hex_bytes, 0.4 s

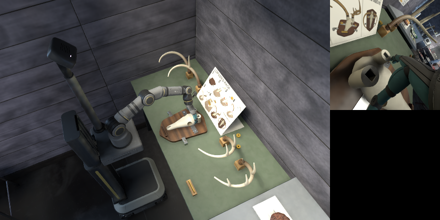R 67 1385 998, -12 99 3, 39 7 -92, 81, tips 13 -32 89, 18 110 90, 4 111 90. Base. Camera 1460, -7 79 61, 100 9 0

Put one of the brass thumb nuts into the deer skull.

7E77F86F7800800800000800800800800800800800800800800800800
